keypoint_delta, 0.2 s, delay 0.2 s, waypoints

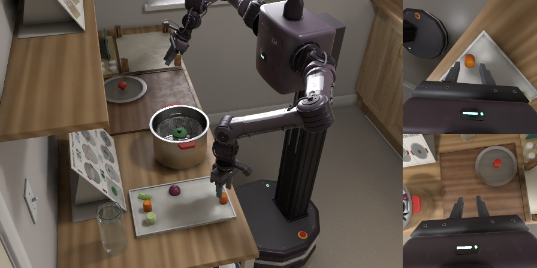R -144 1018 1716, -52 84 -11, -21 0 98, 31. L 90 1191 1099, 0 100 0, -62 0 -78, 46. Base. Camera 1263, 0 64 77, 100 -1 0

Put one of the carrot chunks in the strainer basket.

R500500500 L499508502500499499500500499 B500500500
